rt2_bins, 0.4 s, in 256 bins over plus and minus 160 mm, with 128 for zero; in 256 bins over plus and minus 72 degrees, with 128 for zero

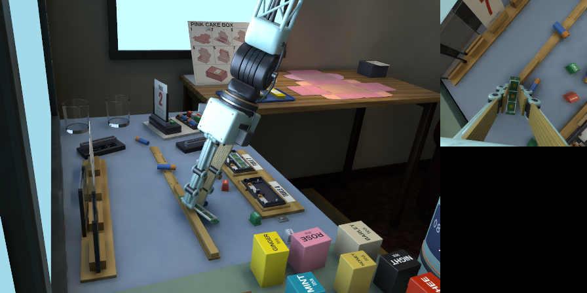R 759 -44 909, 35 12 -93, -58 -75 -31, 27. Base. Camera 771 753 1402, -7 -91 -41, -100 5 7

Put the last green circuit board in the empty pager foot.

0 118 122 143 128 131 124 219 128 128 128
